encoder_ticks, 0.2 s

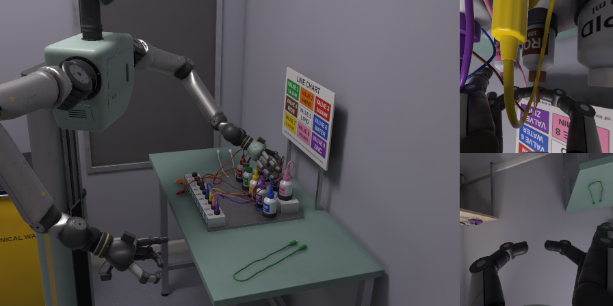R joints 42 102 -108 113 35 5 -16, 423 -505 227, 86 20 -47, -23 97 -1, 24, tips 0 -22 129, 23 99 132, 0 20 131, -23 102 129. L joints 49 65 -95 94 19 -21 -13, 652 358 164, 88 -14 -46, 17 99 3, 6, tips 0 12 130, 23 -78 145, 0 -11 133, -23 -78 145. Torso joints 928. Base. Camera 744 -1524 993, -14 91 -39, 99 17 3
2529,3214,821,3329,2443,2107,1863,24,0,-22,129,23,99,132,0,20,131,-23,102,129,2608,2788,967,3122,2268,1814,1899,6,0,12,130,23,-78,145,0,-11,133,-23,-78,145,928,0,0,2048

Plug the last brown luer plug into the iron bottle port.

2529,3215,820,3330,2445,2107,1862,24,0,-21,129,23,103,128,0,20,131,-23,102,130,2619,2803,969,3141,2219,1802,1915,0,0,-6,117,23,-78,145,0,18,109,-23,-77,145,928,0,0,2048
